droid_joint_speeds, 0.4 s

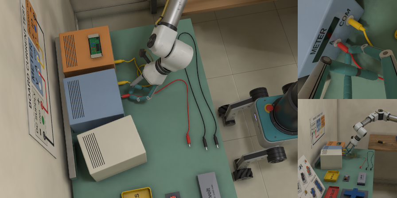R joints 109 27 -111 89 -114 58 69, 734 -47 42, 58 3 -81, -81 -5 -58, 34, tips 0 53 155, 7 5 200, -7 5 200. Torso joints 254. Camera 719 504 1351, -4 -37 -93, -99 15 -2

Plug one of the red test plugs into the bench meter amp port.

[-0.02, -0.02, 0.01, -0.09, 0.03, -0.02, -0.08, 0.78, 0.000, 0.000, 0.000, 0.000, 0.000, 0.000, 0.000, 0.000, 0.000, 0.000]
